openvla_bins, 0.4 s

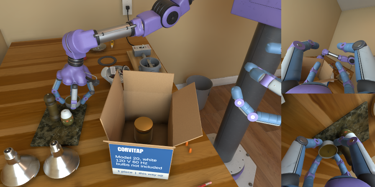R -296 30 928, -22 82 52, -94 -4 -35, 61, tips 0 -40 179, 38 0 178, 0 40 178, -41 0 179. L 244 -46 452, -81 -56 18, 47 -80 -38, 88, tips 0 53 179, 54 0 179, 0 -54 179, -54 0 179. Camera 678, 1 -77 -64

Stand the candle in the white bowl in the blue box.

135 74 77 126 119 122 61 128 128 128 128 128 128 128 128 128 128 128 128 128 128 128 128 128 128 115 128 128 128 128 128 128 128 128 128 128 128 128
